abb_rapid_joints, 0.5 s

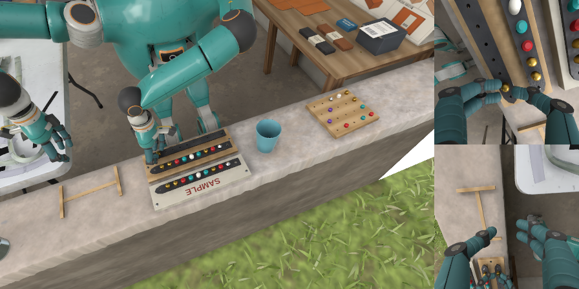R joints 90 117 -62 126 106 -77 -146, 381 -398 123, -1 1 -100, -100 0 1, 33, tips 0 -25 145, 12 24 146, -12 24 147. L joints 131 13 -95 79 -78 72 65, 428 -160 32, 0 1 -100, 91 -42 0, 14, tips 0 16 129, 12 -15 130, -12 -15 130. Torso joints 335. Base. Camera 901 -101 679, -55 16 -82, 36 93 -5
T_ROB_R: MoveAbsJ [89.7,117.2,-62.2,126.1,106.2,-77.1,-146.0], vmax, fine, tool0;
T_ROB_R: g_MoveTo 32.6;
T_ROB_R: Set_thumb [0.0,-25.4,145.1];
T_ROB_R: Set_index [11.5,24.2,146.3];
T_ROB_R: Set_middle [-11.5,24.4,146.6];
T_ROB_L: MoveAbsJ [130.9,13.4,-95.1,78.6,-77.6,72.0,65.3], vmax, fine, tool0;
T_ROB_L: g_MoveTo 14.2;
T_ROB_L: Set_thumb [0.0,16.1,129.4];
T_ROB_L: Set_index [11.5,-15.2,130.3];
T_ROB_L: Set_middle [-11.5,-15.2,130.5];
Set_torso [335.1];
Set_base [0.0,0.0,0.0];

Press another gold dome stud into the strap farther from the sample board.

T_ROB_R: MoveAbsJ [89.8,117.2,-62.1,126.1,106.3,-77.2,-146.0], vmax, fine, tool0;
T_ROB_R: g_MoveTo 32.8;
T_ROB_R: Set_thumb [0.0,-26.2,145.1];
T_ROB_R: Set_index [11.5,23.6,146.4];
T_ROB_R: Set_middle [-11.5,24.5,146.5];
T_ROB_L: MoveAbsJ [134.8,22.4,-92.6,88.0,-75.1,74.8,61.7], vmax, fine, tool0;
T_ROB_L: g_MoveTo 14.1;
T_ROB_L: Set_thumb [0.0,15.8,129.3];
T_ROB_L: Set_index [11.5,-15.7,130.4];
T_ROB_L: Set_middle [-11.5,-14.8,130.6];
Set_base [0.1,0.0,0.0];
